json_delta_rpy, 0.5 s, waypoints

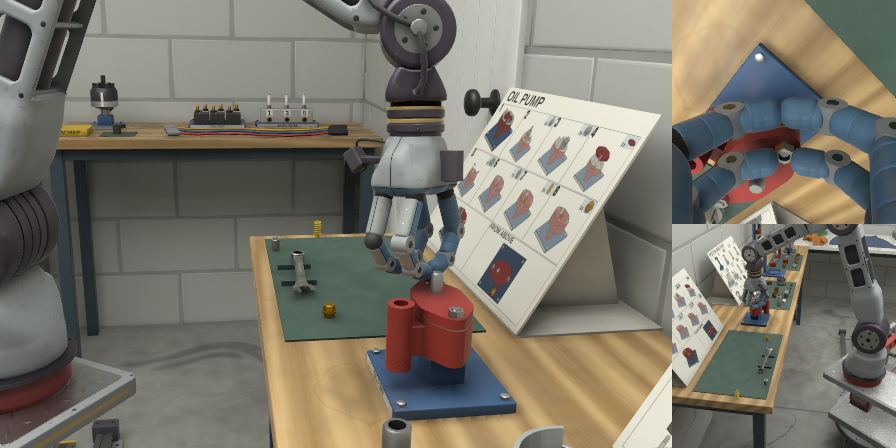R 453 -492 96, -10 -8 -99, 97 -21 -8, 0, tips 18 -7 130, 18 5 130, -18 12 131, -18 -12 131. Camera -215 -723 343, 87 42 -26, 44 -90 2

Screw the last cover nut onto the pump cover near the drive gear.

{"arm": {"position": {"x": 13.1, "y": -12.3, "z": -1.2}, "rotation": {"roll": -2.6, "pitch": -6.6, "yaw": -60.5}, "thumb": {"thumb_x": 0.0, "thumb_y": 1.8, "thumb_z": -1.0}, "index": {"index_x": 0.0, "index_y": -3.7, "index_z": -1.6}, "middle": {"middle_x": 0.0, "middle_y": -4.9, "middle_z": -1.5}, "ring": {"ring_x": 0.0, "ring_y": 4.8, "ring_z": -2.0}}}
